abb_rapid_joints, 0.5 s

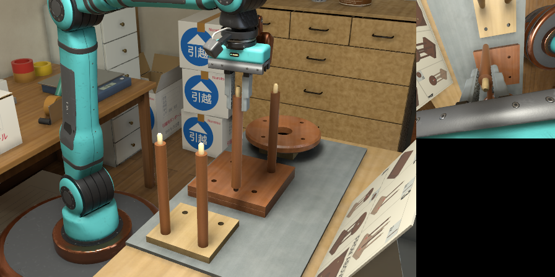R joints 4 3 82 0 95 -108, 677 -49 287, 0 0 -100, -97 -24 0, 21. Camera 1195 -793 659, -56 70 -45, 78 62 -1
MoveAbsJ [4.4,2.7,81.8,-0.3,95.3,-108.4], vmax, fine, tool0;
g_MoveTo 20.9;

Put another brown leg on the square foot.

MoveAbsJ [-2.0,2.6,82.1,0.0,95.2,-164.5], vmax, fine, tool0;
g_MoveTo 0.3;
